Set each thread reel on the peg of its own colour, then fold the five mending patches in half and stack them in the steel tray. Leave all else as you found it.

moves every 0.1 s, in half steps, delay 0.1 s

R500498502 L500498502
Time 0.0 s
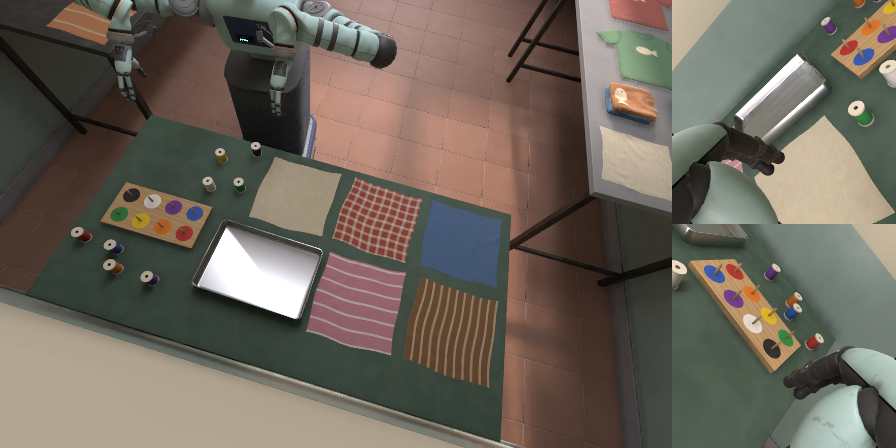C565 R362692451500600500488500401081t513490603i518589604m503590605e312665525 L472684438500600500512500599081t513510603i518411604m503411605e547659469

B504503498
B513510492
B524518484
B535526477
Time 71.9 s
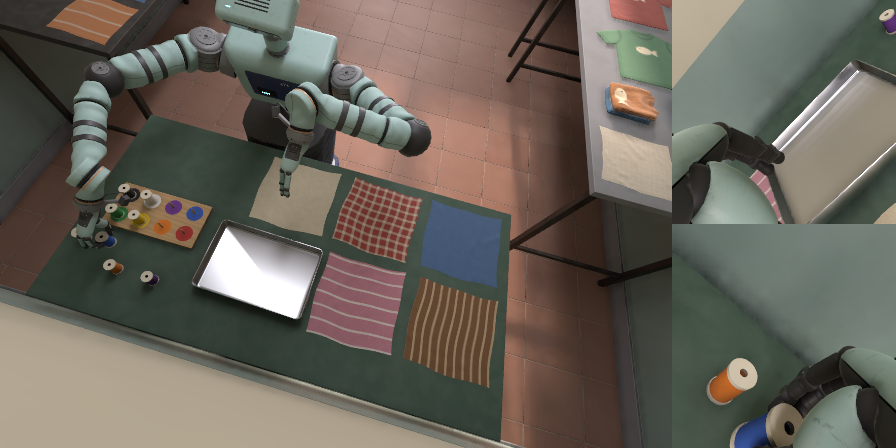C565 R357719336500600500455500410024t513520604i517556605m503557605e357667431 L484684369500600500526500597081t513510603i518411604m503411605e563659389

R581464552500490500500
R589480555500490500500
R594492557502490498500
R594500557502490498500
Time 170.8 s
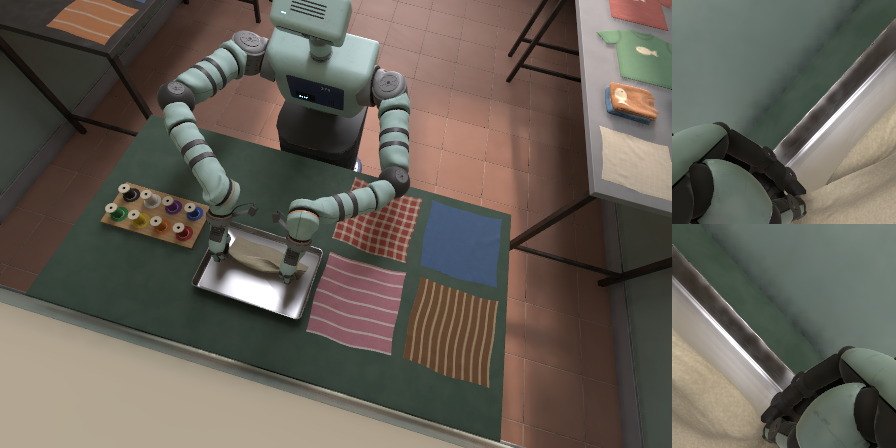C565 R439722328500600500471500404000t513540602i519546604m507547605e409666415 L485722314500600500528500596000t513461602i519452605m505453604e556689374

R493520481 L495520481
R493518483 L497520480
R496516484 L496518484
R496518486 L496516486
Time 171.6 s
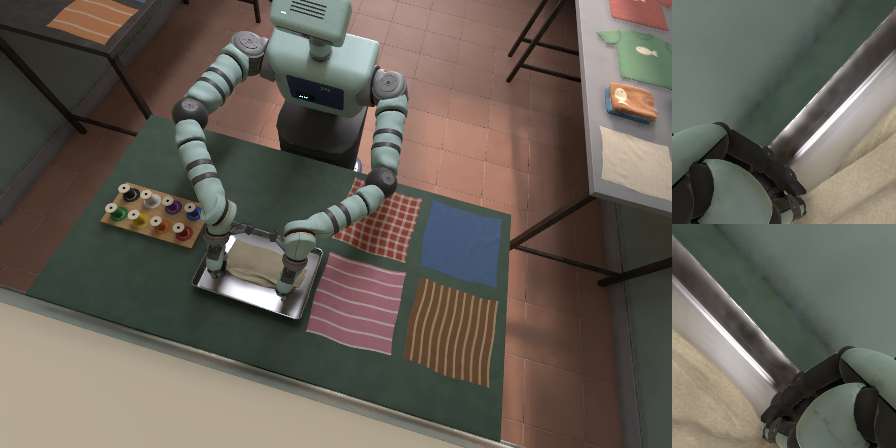C565 R437732319500600500471500404000t513540602i519546604m507547605e416675411 L483732305500600500528500596000t513461602i519452605m505453604e548692375

R497510494 L499508494
R499510494 L497508496
R499508494 L499508496
R497506496 L499506496
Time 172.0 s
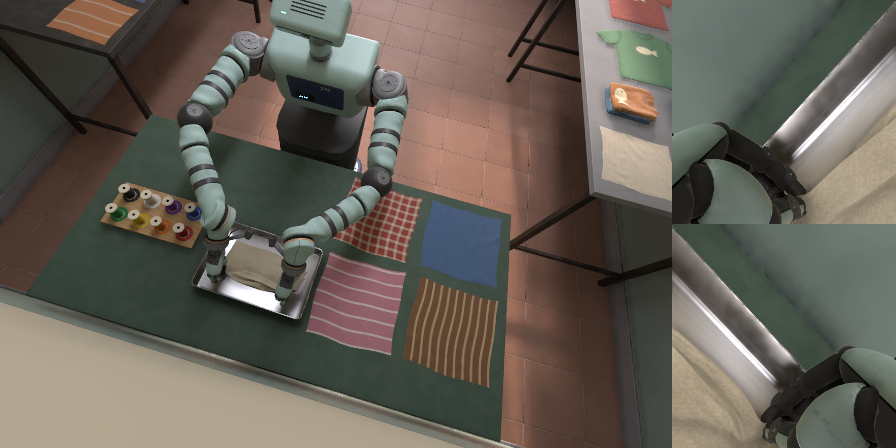C565 R436735317501600500471500404000t513540602i519546604m507547605e418677410 L482735303500600500528500596000t513461602i519452605m505453604e545693376

hold
R501498504 Lt505470480
hold
hold
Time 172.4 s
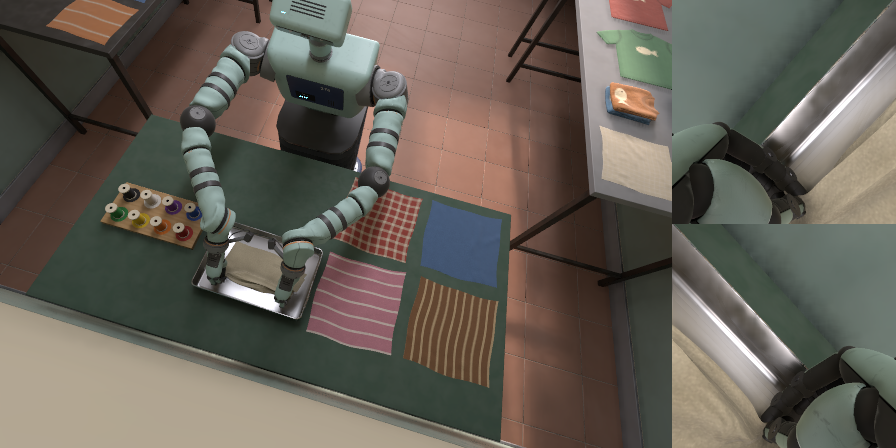C565 R436736316500600500471500404000t513540602i519546604m507547605e419679409 L482736302500600500528500596000t513460602i519453605m505453604e543693376

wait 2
L503496506
R501494506
hold
R501496504 Li497524487
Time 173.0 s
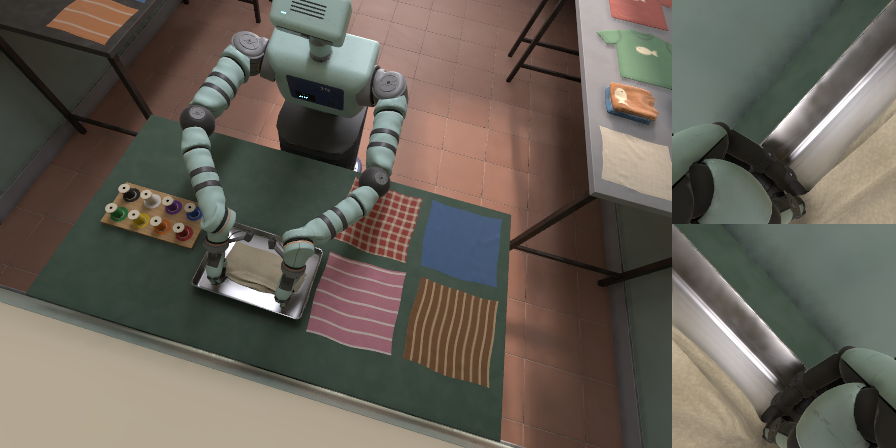C565 R436736316500600500471500404000t513540602i519546604m507547605e419679409 L482736302500600500528500596000t513460602i519453605m505453604e544693376

hold
Rt505530480i497478488 Li497523487
Rt503520488i498486492m497493495 Lt503481488i498515492m499505497
Rt501497499i499502499m497504499 Lt500503499i499500498m499494500
Rt500480502i499513501m498513500 Lt500519502i499488500m499487501
Rt501477503i499514501m499514501 Lt500523503i499487501m500487501
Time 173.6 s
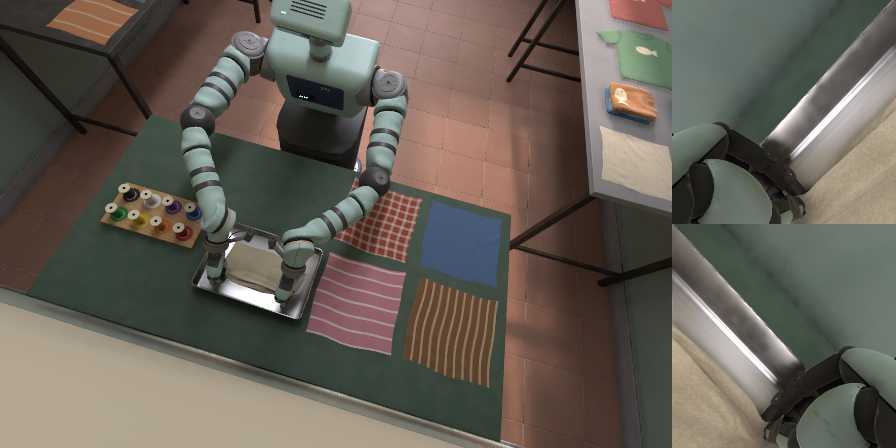C565 R436736316500600500471500404000t512539602i519547604m504548604e419679409 L482736302500600500528500596000t513461601i519452604m504452604e544693376

Rt500480502i499512501 Li499488501m500491501
Rt500492501i500505500m500504500 Lt500508501i500495501
Ri500501500 Li500499500m500499500
Rt500501500
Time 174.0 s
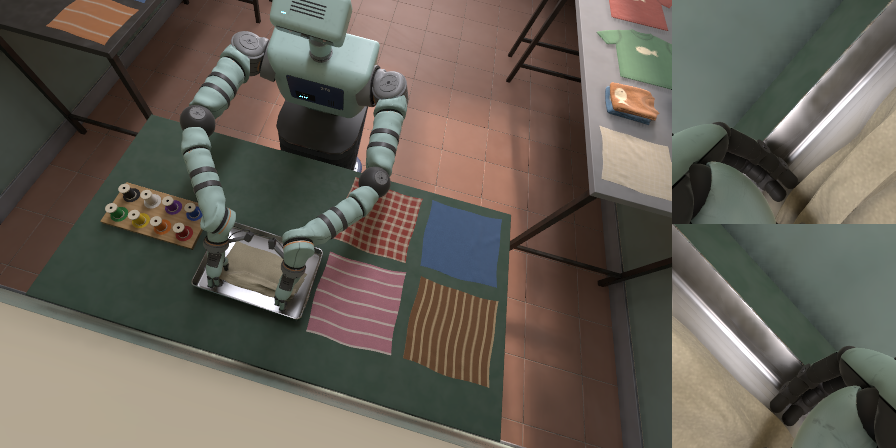C565 R436736316500600500471500404031t513517604i518561605m503561605e419679409 L482736302500600500528500596031t513482604i517439605m504439605e544693376

Rt500501500 Li500501500
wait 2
R501486504t500499500 L501486504
R499474504t500498500i500501500m500501500 L500474502t500501500i500498500m500499500
R499468504502500502500 L502466502502502502500
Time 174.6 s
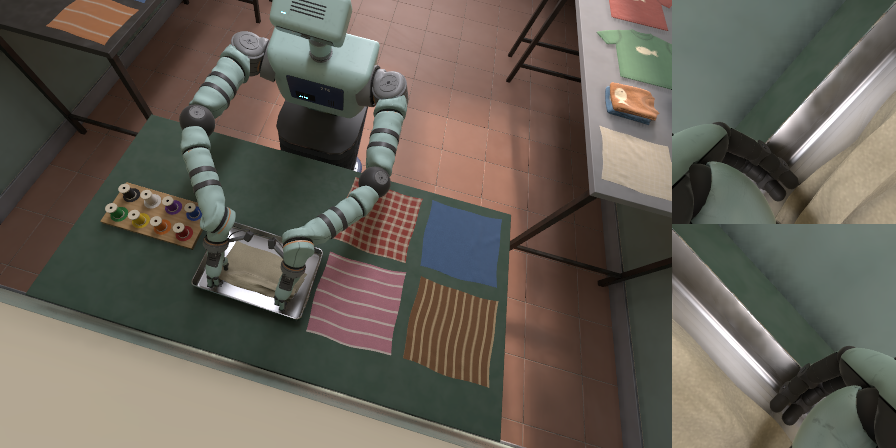C565 R436734316500600500471500404031t513517604i518561605m503561605e419677409 L482734302500600500528500596031t513483605i518439605m503439605e543692376

R501462504t500497500i500503500m500503500 L505462503t500503500i500497500m500498500
R503456508t500498500 L507456507500500500500m500498500
R504450516t500498500i500503500m500503500 L510448513i500498500m500498500
R507442529t500497500i500503500m500503500 L520442525t500503500i500497500m500496500
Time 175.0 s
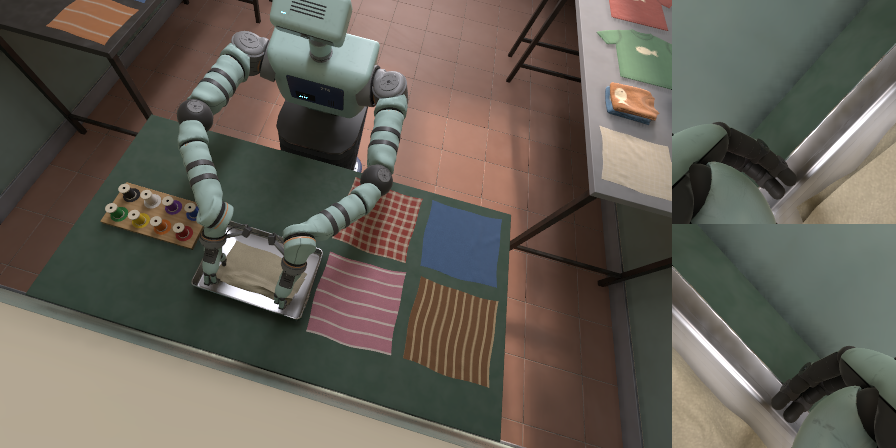C565 R436725317500600501471500404037t513515604i518564605m503564605e418672410 L483725303500600500529500596036t513485605i518436605m503436605e546688375

R513440543 L528442538i500498500m500498500
R516448552t500495500i500504500m500504500 L533448546t500505500i500496500m500495500
R517456556t500497500i500502500m500502500 L536456549t500502500i500498500m500498500
R517464556t500495500i500505500m500505500 L534466553t500505500i500495500m500495500
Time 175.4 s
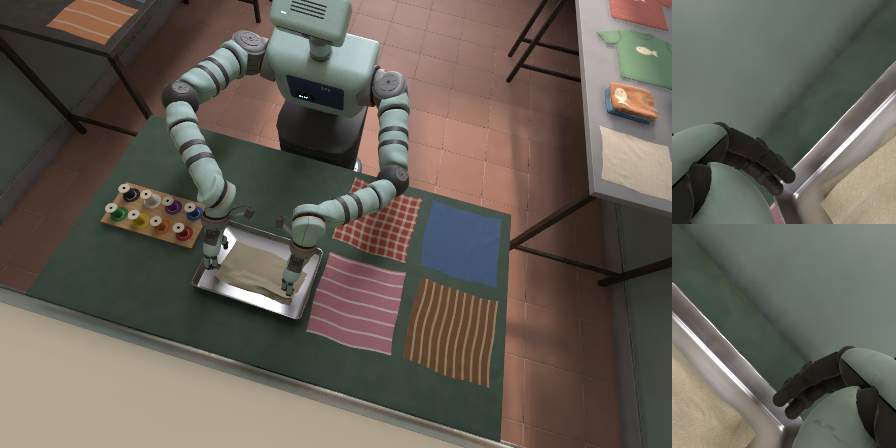C565 R439715326499600500471500404044t512511604i518568605m503568605e412664414 L489715310500600500529501596043t513489605i518433605m503432605e555687374

R517472558t500498500i500502500m500502500 L530472554t500502500i500498500m500498500e549488503
R515480558t500495500i500505500m500505500 L528478552t500505500i500495500m500495500
R514482554t500498500i500502500m500502500 L524482551t500502500i500498500m500498500
R511488547t500496500i500504500m500504500e482494515 L521488545t500505500i500496500m500496500
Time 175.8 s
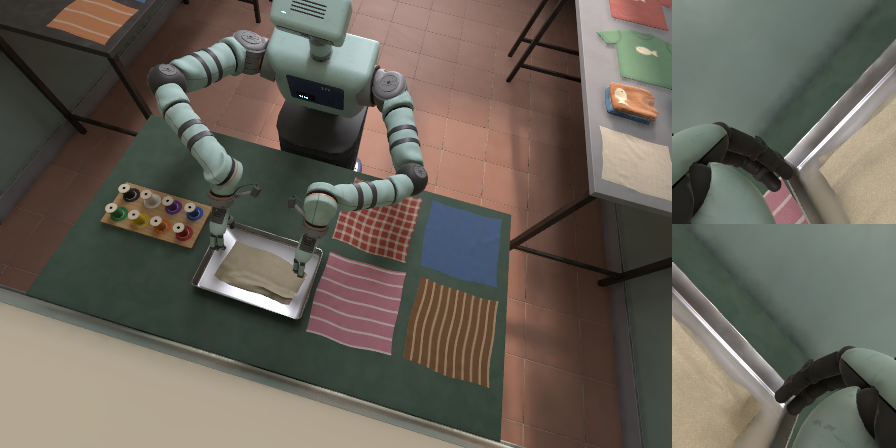C565 R442710338499600500471500404052t512507604i518572605m503572605e405656420 L496709321499600499529501596052t513492605i518428605m503428605e568685375

R510492541i500502500m500502500e485500510 L518492540t500503500m500498500
R509494535t500497500i500503500m500503500 L513496534t500503500i500497500m500497500
R507496529 L510496529t500502500
R503498518 L507498517
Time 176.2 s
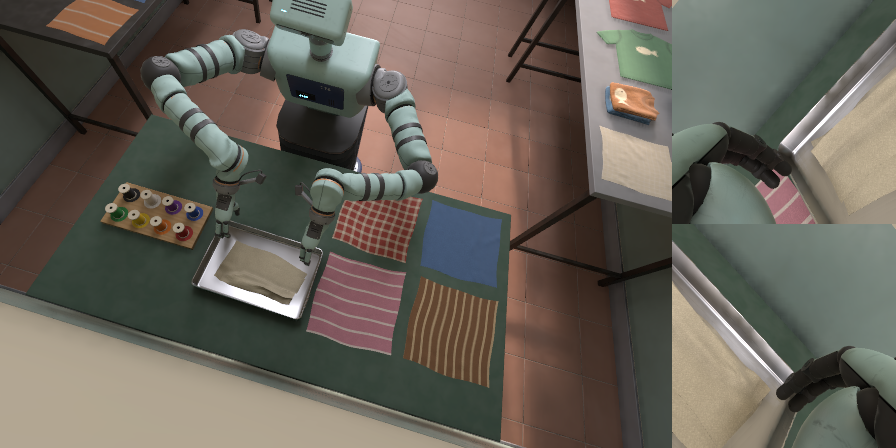C565 R444708346500600500471500404059t512504604i518575605m503575605e401654424 L499708329500600500529500596058t512496605i518425605m503425605e574683376

L503498506
hold
hold
hold
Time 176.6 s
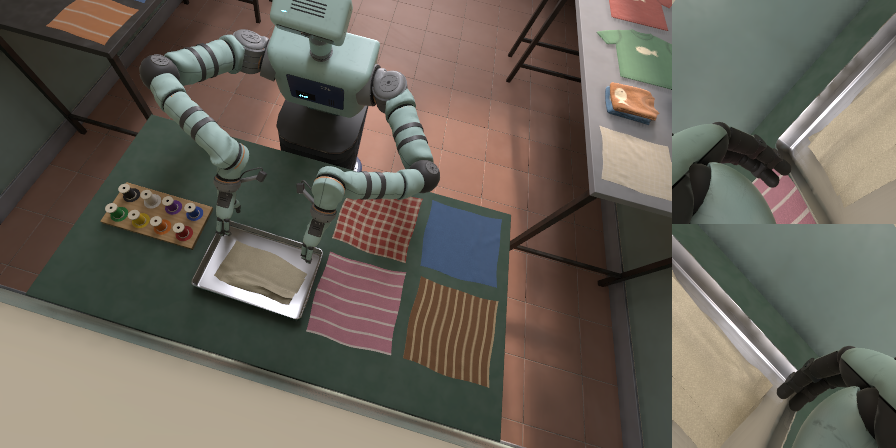C565 R445709347500600501471501404060t512503604i518576605m503576605e400654424 L500708330500600500529500596060t512497605i518425605m503424605e576683376

hold
hold
R500496502 L498496502
hold
L500496502
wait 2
R500502498t501503500i500498500m500499500 L493500497t500498500i500501500m500501500
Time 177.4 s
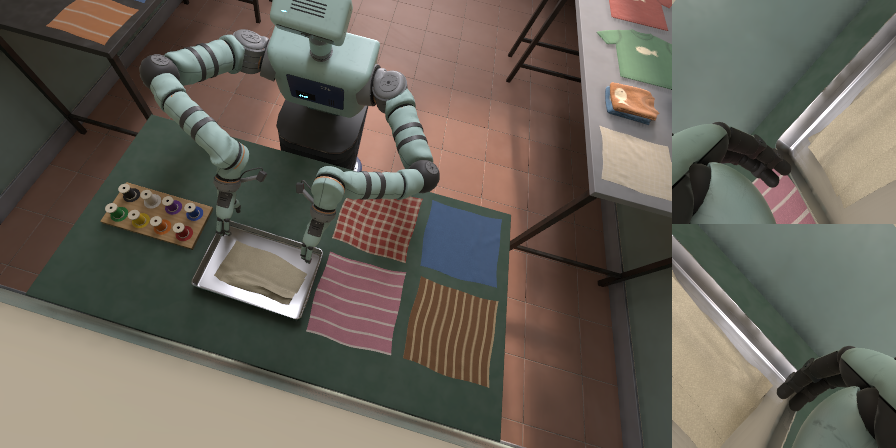C565 R445708347500600501471501404060t512503604i518576605m503576605e401654424 L500708330500600500529500596060t512497605i518425605m503424605e575683376

R498506490t501510500i500494500m500497500 L487504492t501490500i500506500m500504500
R498510486t500501500i500499500m500499500 L480508487t500499500i500500499m500501500
R498514484t501512499i500491500m500494500 L478512485t501488500i500508500m500505500
R497520480498500498500t500501500i500498500m500498500 L475514484t500499500i500502500m500502500
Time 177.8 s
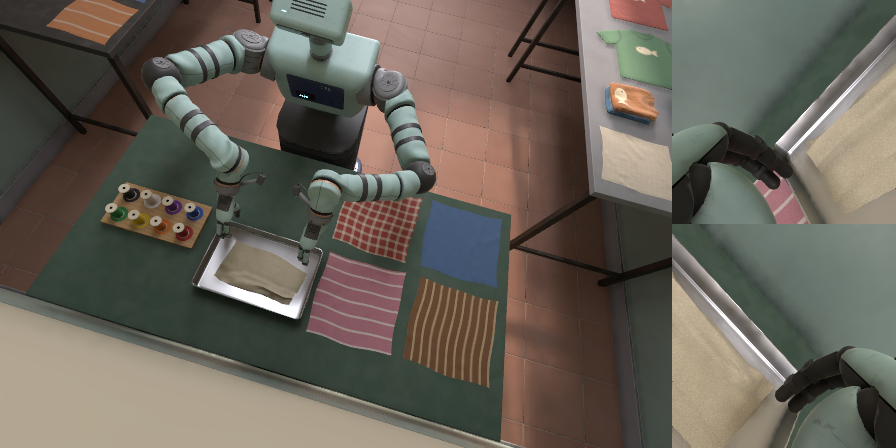C565 R445710345500600501471501404052t513509605i518572605m503574605e402655423 L497710328500600501529499596052t513491605i518428605m503427605e572684376

R497524478t500503500i500495500m500495500 L471518482t500495499i500505500m500502500
R496526476t499501500i500496500m500495500 L468524479t501483497i500513499m500508499
R496532476t499504500i500495500m500493500 L468530477t499497500i500505500m500505500
R496536476t500504500i500495500 L472534476t499499500i500503500m500505500
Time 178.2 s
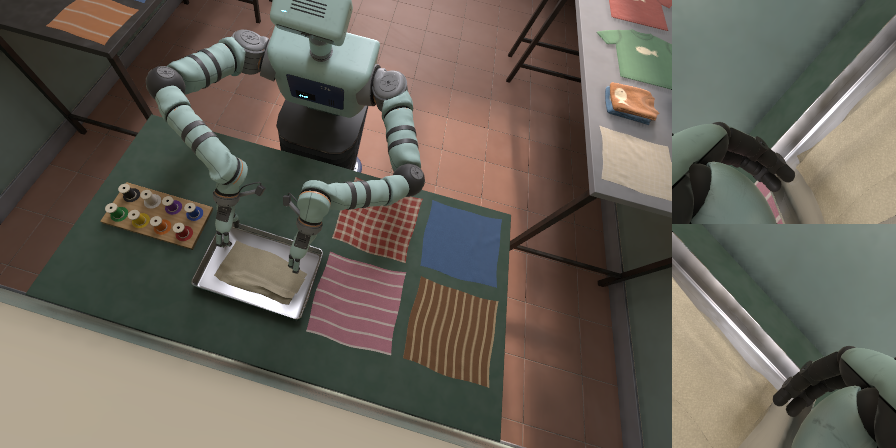C565 R444716339500600500471500404043t513512604i518567605m503569605e403660420 L491715323500600501529499596038t513484604i518435605m503431605e565687375

R497538478t500504500i500495500m500495500 L476538477t499501501i500502501m500504501
R497536482t500504500i500495500m500495500 L483538480i500504500m500505500
R500536484t500504500i500495500m500495500 L489538483t500497500i500505500m500505500
R498534488t500504500i500495500m500495500 L494536487498498500500t500496500i500504500m500505500
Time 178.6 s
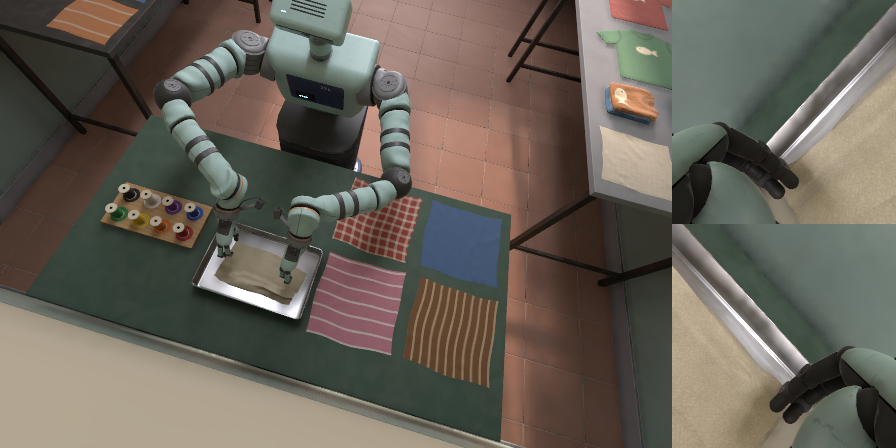C565 R443725334500600500471501404031t513517604i518560605m503562605e406666417 L485724318500600501529499596029t513481604i518440606m503437605e558691375

R499532492t500504500i500495500m500495500 L497534490t500496500i500505500m500505500
R497526494t500504500m500495500 L499530494498500500500t500496500i500503500m500505500
R499522496t500504500i500497500m500495500 L499526496t500496499i500504499m500502499
R500516498m500499500 L500520498t501483495i499512496m500505498
